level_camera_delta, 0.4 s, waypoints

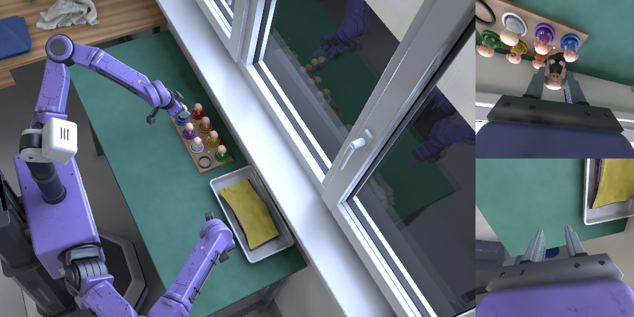R 109 1538 527, 12 99 7, 87 -14 47, 40. L -40 1530 1075, 42 85 32, -59 -1 81, 39. Base. Camera 2410, 9 86 50, 99 -11 0

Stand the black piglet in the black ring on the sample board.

R500500500500500500500 L580518359500516499497 B500500500
